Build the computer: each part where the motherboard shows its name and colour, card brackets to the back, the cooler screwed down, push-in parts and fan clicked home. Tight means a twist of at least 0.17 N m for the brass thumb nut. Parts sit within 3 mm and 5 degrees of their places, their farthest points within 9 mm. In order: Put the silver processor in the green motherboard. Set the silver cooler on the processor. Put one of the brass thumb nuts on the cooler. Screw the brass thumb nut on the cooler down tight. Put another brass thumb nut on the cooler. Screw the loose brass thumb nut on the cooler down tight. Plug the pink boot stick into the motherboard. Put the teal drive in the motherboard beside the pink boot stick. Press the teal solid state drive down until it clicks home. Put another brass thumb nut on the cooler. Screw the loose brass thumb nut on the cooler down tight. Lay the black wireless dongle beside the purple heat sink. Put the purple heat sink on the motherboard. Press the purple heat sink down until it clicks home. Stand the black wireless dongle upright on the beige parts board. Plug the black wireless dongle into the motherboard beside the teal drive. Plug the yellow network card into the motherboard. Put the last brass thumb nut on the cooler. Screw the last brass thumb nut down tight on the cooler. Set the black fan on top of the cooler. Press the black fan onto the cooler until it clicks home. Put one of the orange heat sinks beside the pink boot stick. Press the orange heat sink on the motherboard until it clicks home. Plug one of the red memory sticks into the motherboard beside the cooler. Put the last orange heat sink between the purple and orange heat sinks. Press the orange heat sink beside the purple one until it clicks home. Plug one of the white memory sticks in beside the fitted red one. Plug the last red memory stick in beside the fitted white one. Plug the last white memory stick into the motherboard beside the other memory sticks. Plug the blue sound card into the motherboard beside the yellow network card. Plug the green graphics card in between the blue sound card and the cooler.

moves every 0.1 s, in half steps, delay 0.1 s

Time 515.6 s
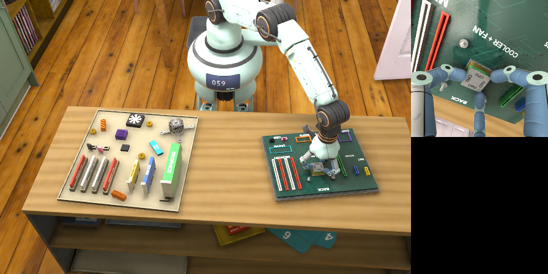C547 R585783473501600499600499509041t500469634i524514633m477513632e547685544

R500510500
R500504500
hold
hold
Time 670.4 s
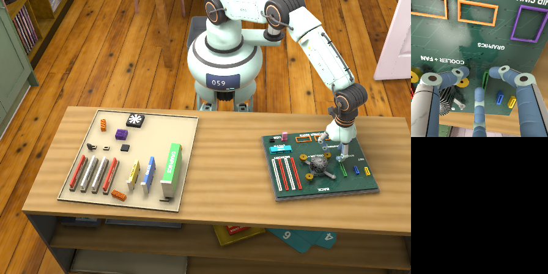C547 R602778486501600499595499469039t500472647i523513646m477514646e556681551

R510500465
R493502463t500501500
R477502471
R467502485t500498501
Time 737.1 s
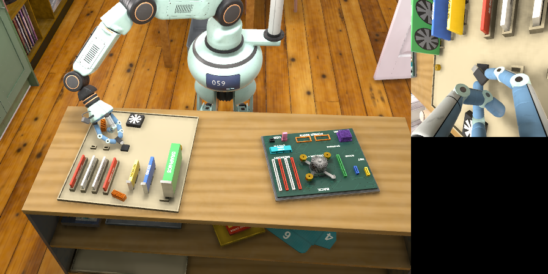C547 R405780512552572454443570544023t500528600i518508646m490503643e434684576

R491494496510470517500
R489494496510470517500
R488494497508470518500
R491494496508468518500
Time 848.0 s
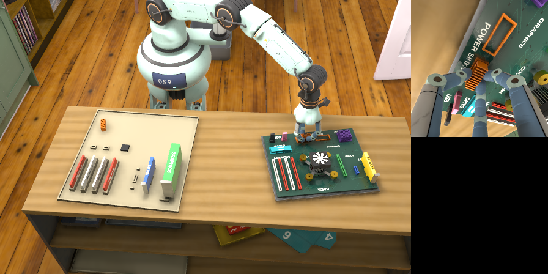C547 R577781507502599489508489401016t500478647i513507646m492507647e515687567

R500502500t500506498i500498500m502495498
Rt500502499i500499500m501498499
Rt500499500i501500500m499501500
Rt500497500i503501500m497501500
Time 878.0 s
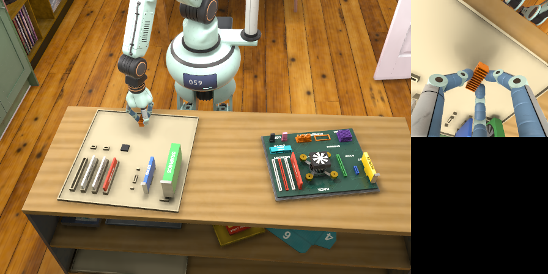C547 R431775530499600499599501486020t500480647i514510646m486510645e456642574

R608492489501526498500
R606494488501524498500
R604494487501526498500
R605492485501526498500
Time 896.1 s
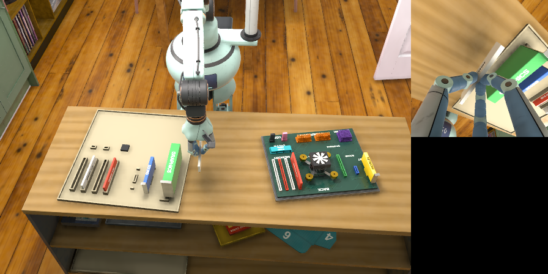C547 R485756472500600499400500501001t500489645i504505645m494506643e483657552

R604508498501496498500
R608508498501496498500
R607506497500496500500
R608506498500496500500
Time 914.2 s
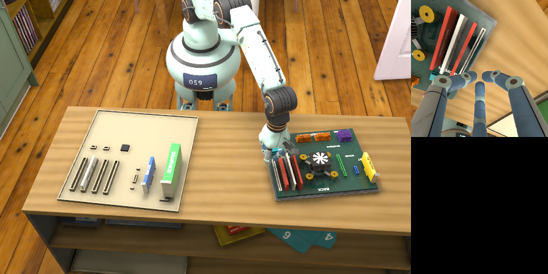C547 R539763470497600498400497494011t500486646i511507646m489507646e511672547

R391494504502506501500i501500500
R391496504500506500500
R393496505500504500500
R389496503500504500500
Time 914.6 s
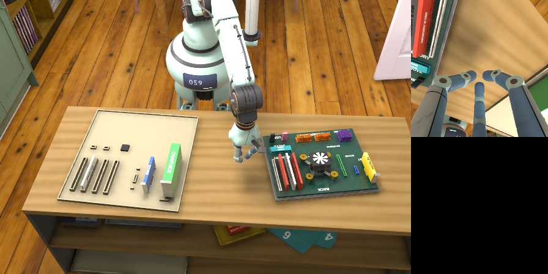C547 R515761471498600499400497497013t500486646i512507647m487507646e499664549

R392496502500504500500
R392496502500504500500
R391496504502504501500
R393496503500504500500
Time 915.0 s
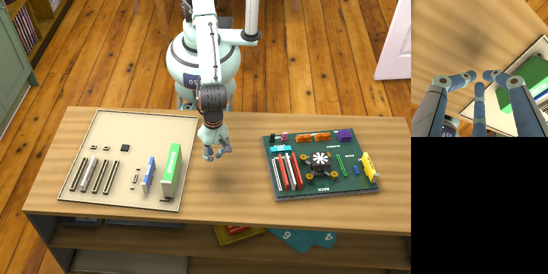C547 R491760472498600499400498500013t500485646i513507647m487507646e487660550

R393496503500504500500
R389496503500504500500
R392498502500506500500
R392498502
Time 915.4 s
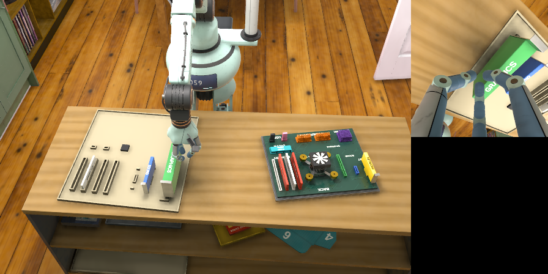C547 R467759473499600499400499503013t500485646i513507647m487507646e476659551

R392496502500504500500
R392496502500504500500
R391496504500504500500
R393496503500504500500
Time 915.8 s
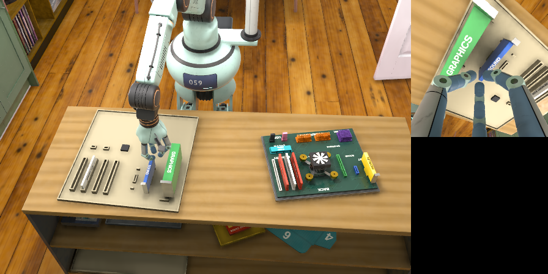C547 R443759473499600499400499507013t500485646i513507647m487507646e465662551

R393498503500506500500
R392498502
R390502502499504502500
R393508503499504502500
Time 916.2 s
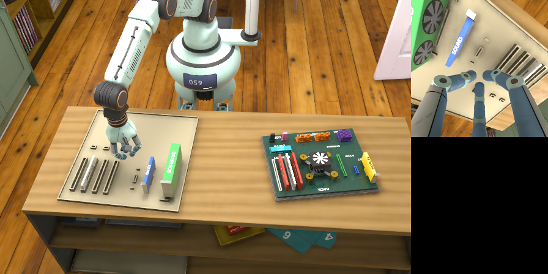C547 R420758474500600499401500510013t500485646i513507647m487507646e453668551

R402524502500504500500
R418540502500504500500
R442554501
R465558501499502502500
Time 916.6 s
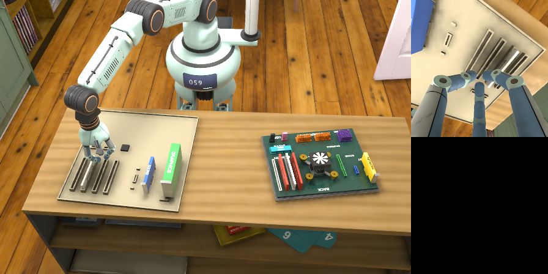C547 R399763475500600499401500513013t500485646i513507647m487507646e441681549

R485548500
R496530500
R500514500
hold
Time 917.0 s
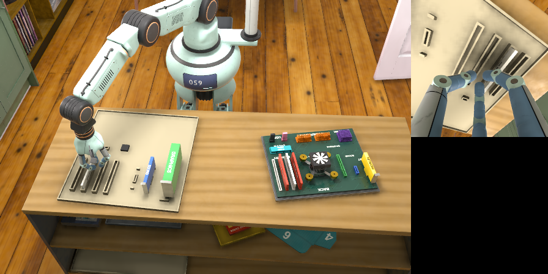C547 R394772475499600499401499514013t500485646i513508647m487507646e438688548

hold
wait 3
R500498500
hold
hold
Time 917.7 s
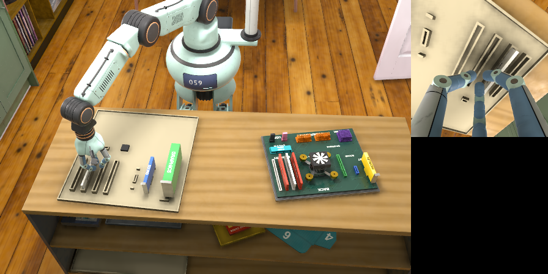C547 R394773475499600499401499514013t500485646i513508647m487507646e438688548

hold
B500497500
B500491501
R498500499 B500483501
B501477502
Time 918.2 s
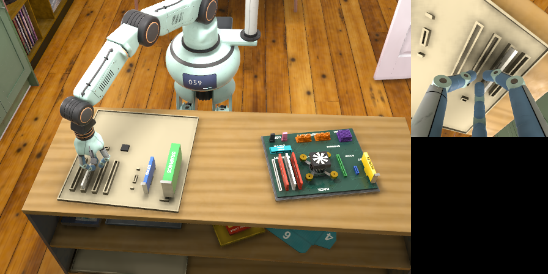C547 R393773475499600499401499514013t500485646i513508647m487507646e437688548

B501475502
R498502499 B500480501
B500489500
hold
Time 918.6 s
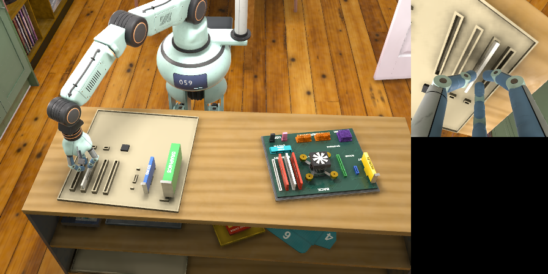C547 R383773476499600499401500513013t500485646i513508647m487507646e427688548

hold
hold
hold
hold
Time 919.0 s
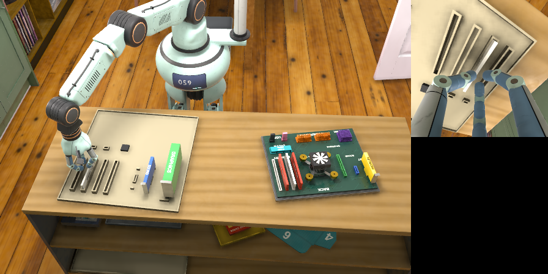C547 R383773476499600499401499513013t500485646i513508647m487507646e427688548

hold
hold
R500508500t500495500i505502500m495503500
R499516502
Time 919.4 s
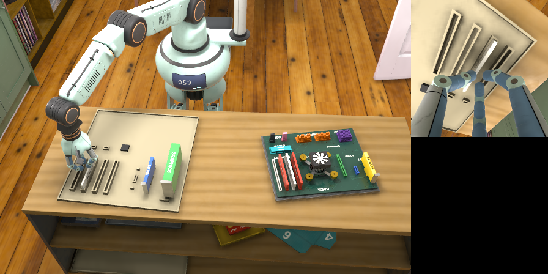C547 R383773476499600499401499514013t500485646i513508647m487507646e427689548

R499526504i504502500
R499532502t500498500
R500530500
R500522500
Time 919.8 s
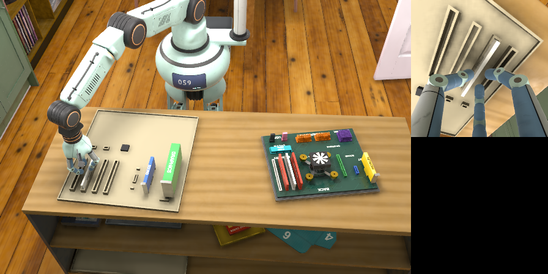C547 R382778476499600499401499514023t500481646i517509647m483510646e426691548

hold
hold
R500500500
hold
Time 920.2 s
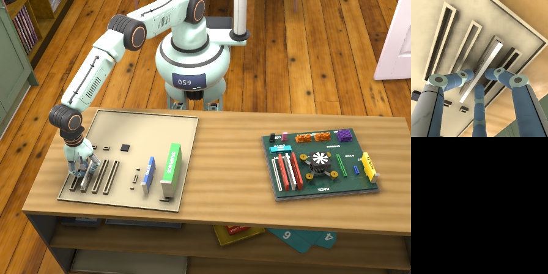C547 R382781476499600499401499513024t500480646i517510647m482510646e426692548

Rt500505500i496498500m504498500
hold
Ri495498500m504498500
Rt500505500i495498500m504497500
Rt500505500i495497500m504497500
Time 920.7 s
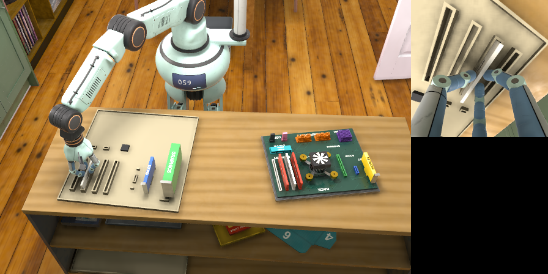C547 R382781476499600499401499513015t500485646i513508647m486508646e426692548

Ri495497500m504497500
Rt500499500i495496500m500500499
Ri494496499m499500499
Ri494495498
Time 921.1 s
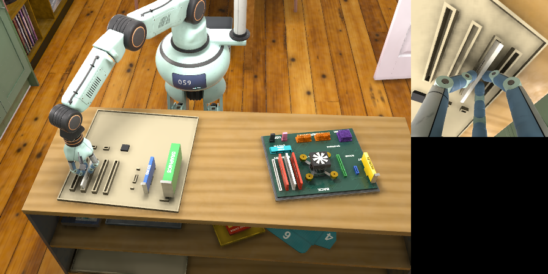C547 R382781476499600499401499514010t500486647i509506648m488507647e426692548

Rt500512495i488492492m512493494
Rt500528483i470482472m531482476
Rt500540468i460475449m542476454
R500498500t500541464i460474443m540476451
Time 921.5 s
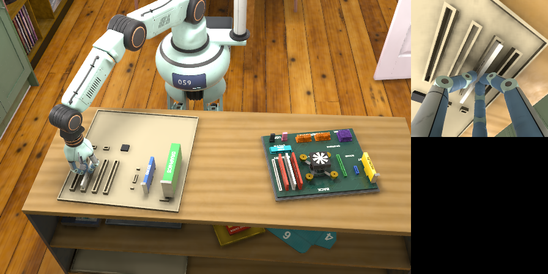C547 R383781476499600499401499513002t500488646i504505645m493505644e426692548

R500490500t500540465i460474445m539476450
R500476500m539476451
R500456500t500539466
R502436501
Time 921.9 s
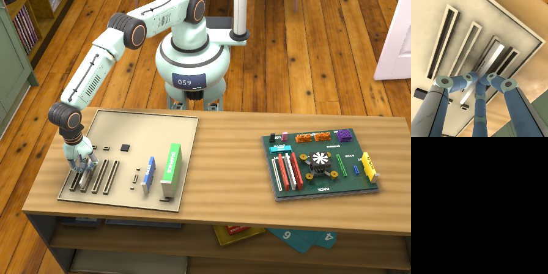C547 R383777476499600499401499513001t500489645i504505645m494506643e426691548

R513416501
R526406500
R546414497502498501500
R566428496502496501500
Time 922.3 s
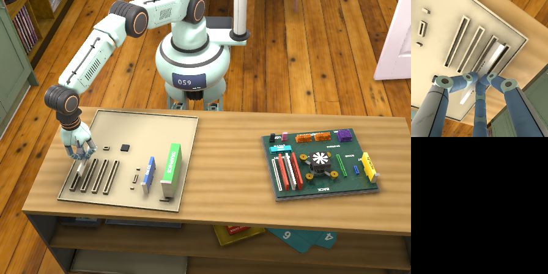C547 R386759476499600499401499513001t500489645i504505645m494506643e429681550

R585452497
R598474498501496498500
R605492496
R607500497500496500500
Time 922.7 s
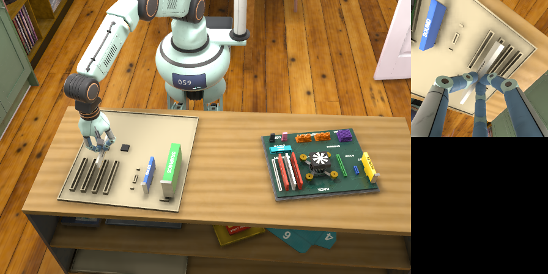C547 R406750475499600499401499510001t500489645i504505645m494506643e439668552

R609502496500496500500
R607502495500496500500
R609504496501496498500
R610504498501496498500
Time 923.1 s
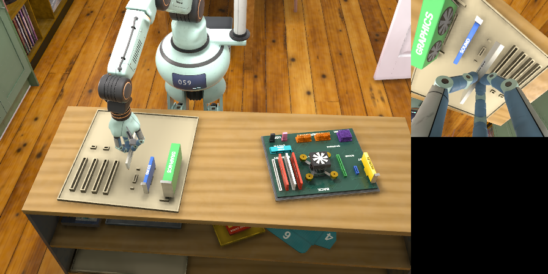C547 R429751474498600499400498507001t500489645i504505645m494506643e451660553

R608504498501496498500
R607504497500496500500
R607504495500496500500
R609502496501496498500
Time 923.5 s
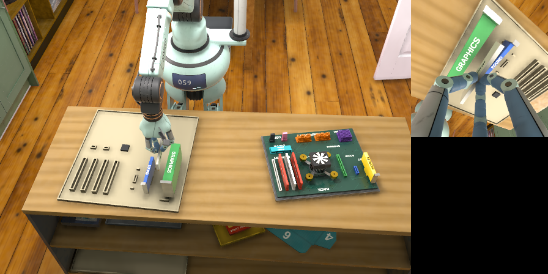C547 R453752473499600499400499504001t500489645i504505645m494506643e462657554

R609502496501496498500
R607504495500496500500
R607504495498496499500
R609504496499496497500
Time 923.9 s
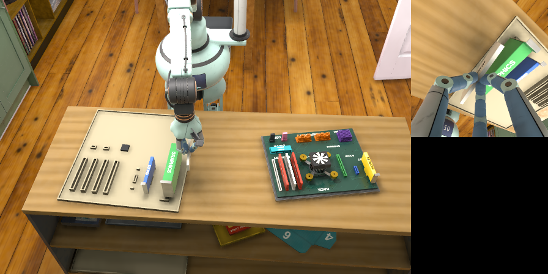C547 R477753472499600499400499501001t500489645i504505645m494506643e473657553

R607504497501496498500
R607504497500496500500
R610502494500496500500
R607504495501496498500
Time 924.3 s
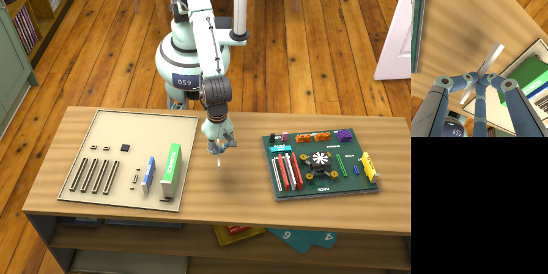C547 R501753471499600499400499498001t500489645i504505645m494506643e484660552

R609504496499496497500
R609506496498494499500
R607510497
R607516497500496500500
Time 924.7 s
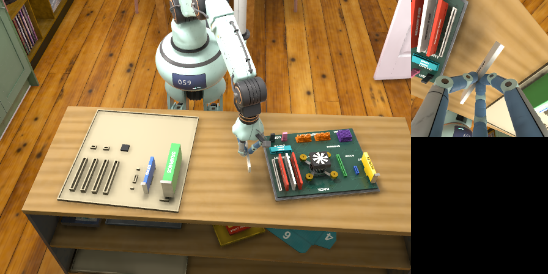C547 R524755470499600499400499495001t500489645i504505645m494506643e495667550

R597530495501496498500
R579546495501496498500
R555558498
R532560500
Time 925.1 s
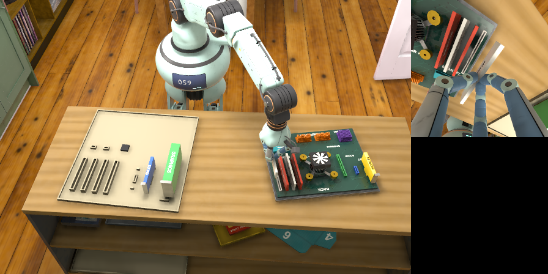C547 R544762469500600500400500492001t500489645i504505645m494506643e507681547

R515546500
R504530500
R501512498
hold
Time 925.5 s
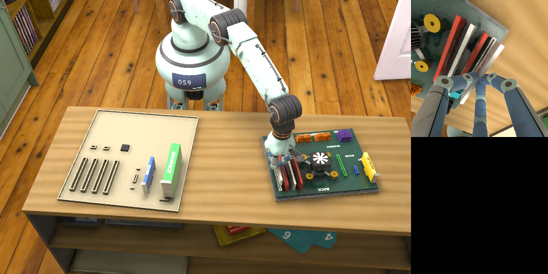C547 R547771469500600499400500492001t500489645i504505645m494506643e510688545

hold
R500508500500498500500
R502516501499498502500
R503520499497498501500
R501516498497498501500
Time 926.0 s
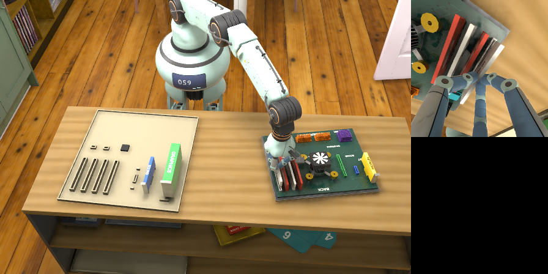C547 R547773469499600499400499491001t500489645i504505645m494506643e510690545

R500516500
R500516500
R500520500
R502528501
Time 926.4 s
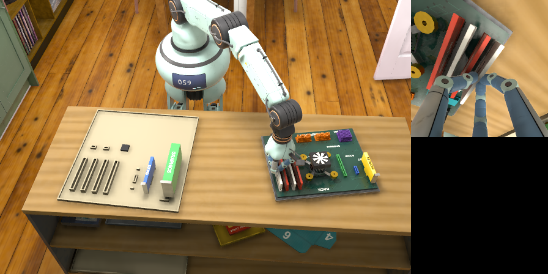C547 R547776468499600498400499490001t500489645i504505645m495506643e511691545

R502534501t500538467
R500540500
R500544500
R500548500
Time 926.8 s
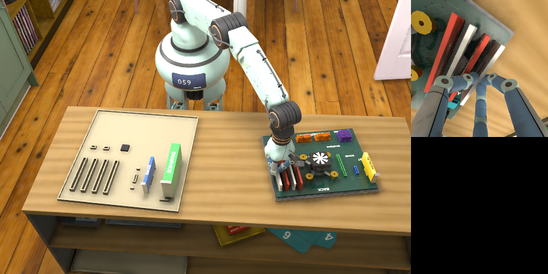C547 R547778468500600497400499490001t500490644i503506645m495507643e511692544

R500550500
R499546502t500536469m538474452
R500536500
R500524500
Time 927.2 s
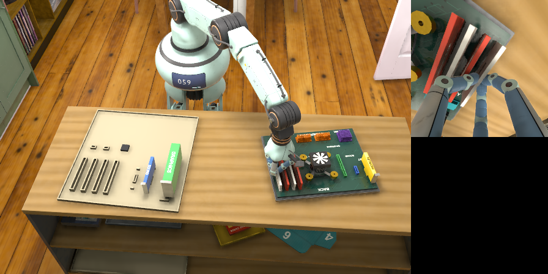C547 R547778468500600497400500490001t500491643i503507645m495507643e511692544

R500512500
R500502500
R500500500
Rt500537469m538474451
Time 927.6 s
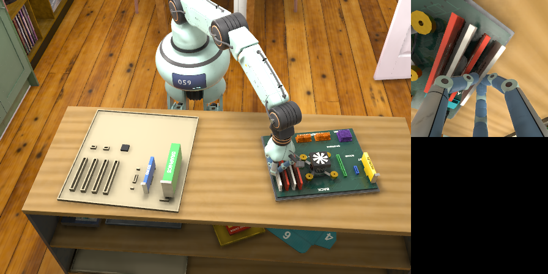C547 R547778468499600498400499490001t500491644i503507645m495507643e511692545

hold
hold
R497500501t500521487i474483477m524484480
R496496500t500500499i499500500m501500500
R497490501t500498500i501501500m499501500
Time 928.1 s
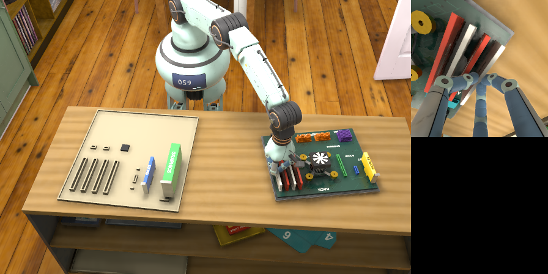C547 R547778468499600498400499490001t500490644i504506645m495506643e511691545

R497484501
R497474501
R489468500t500502499
R468464500t500501500i504501500m499500501
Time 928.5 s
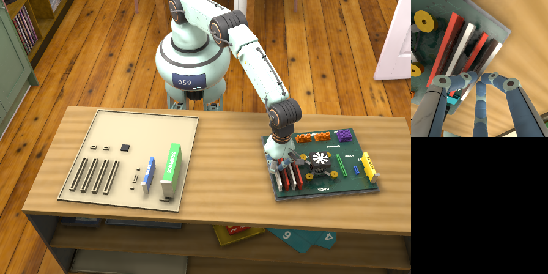C547 R547774469499600498400499490006t500488645i506508646m493508644e510689545

R444460499502502501500t500499501i505501500m497500501
R418464500500506500500t500498502i505500500m496500502
R399472501500508500500t500497502i504500501m496500502
R392480502502506501500
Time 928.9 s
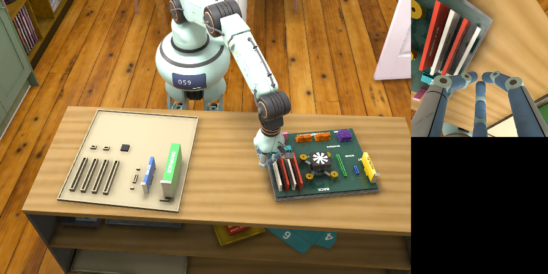C547 R535766468499600498400499492009t500487645i510508646m490508645e503678546

R390488500502506501500m498500501
R389490499500508500500i501500500
R389490499500508500500
R388490501502506501500
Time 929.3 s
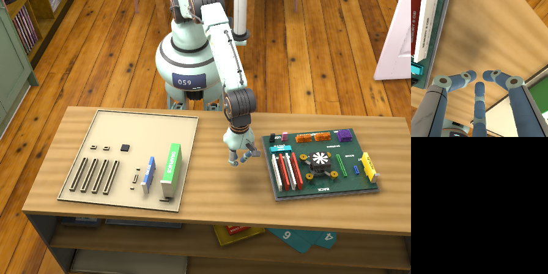C547 R511763469499600498400499498013t500485647i512508647m488507647e491668548

R390490500502506501500
R389490499500508500500
R390490500500508500500
R390490500500506500500
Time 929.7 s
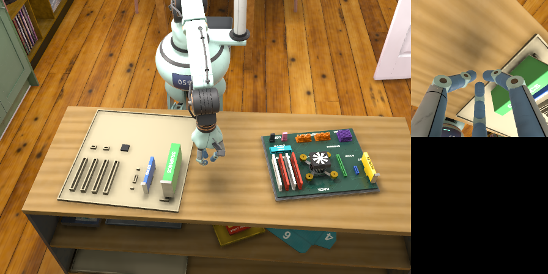C547 R487761469500600499400500503013t500485647i513508647m488507647e479663549

R389492499502506501500
R390492500501506503500
R390494500499508502500
R393500499500508500500
